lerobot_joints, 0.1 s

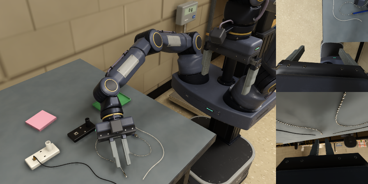R joints -15 75 10 30 24 48 111, 735 144 37, 32 78 -53, -92 38 0, 18. L joints -13 20 0 57 -20 107 8, 472 244 255, 0 0 -100, 0 -100 0, 110. Torso joints 332. Camera 971 499 585, -52 -63 -58, -77 64 -1
{"right_j1.pos": -14.8, "right_j2.pos": 74.9, "right_j3.pos": 9.5, "right_j4.pos": 29.6, "right_j5.pos": 24.1, "right_j6.pos": 48.4, "right_j7.pos": 111.5, "right_grip.pos": 16, "left_j1.pos": -13.2, "left_j2.pos": 20.2, "left_j3.pos": 0.0, "left_j4.pos": 56.9, "left_j5.pos": -20.4, "left_j6.pos": 106.6, "left_j7.pos": 7.9, "left_grip.pos": 100, "t1.pos": 331.5}

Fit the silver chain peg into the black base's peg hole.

{"right_j1.pos": -14.7, "right_j2.pos": 77.0, "right_j3.pos": 9.7, "right_j4.pos": 28.3, "right_j5.pos": 24.2, "right_j6.pos": 47.9, "right_j7.pos": 110.7, "right_grip.pos": 16, "left_j1.pos": -13.2, "left_j2.pos": 20.2, "left_j3.pos": 0.0, "left_j4.pos": 56.9, "left_j5.pos": -20.4, "left_j6.pos": 106.6, "left_j7.pos": 7.9, "left_grip.pos": 100, "t1.pos": 331.5}
